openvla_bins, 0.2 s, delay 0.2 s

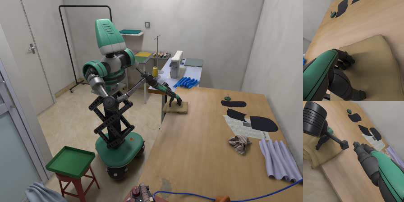R 81 -25 1471, 2 86 51, 98 -12 16, 30, tips 55 104 74, 27 143 97, 5 153 102, -18 145 98, -40 123 85. L 216 38 1713, 1 86 50, -97 12 -19, 76, tips 16 0 124, 21 -91 126, 4 -92 125, -12 -86 121, -28 -88 109. Base. Camera 1731, -1 -86 -51

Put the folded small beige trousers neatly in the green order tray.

127 129 127 128 128 128 78 128 128 128 128 128 128 128 128 128 128 128 128 128 128 128 127 124 126 128 129 126 202 128 128 128 128 128 128 128 128 128 128 128 128 128 128 128 128 128 128
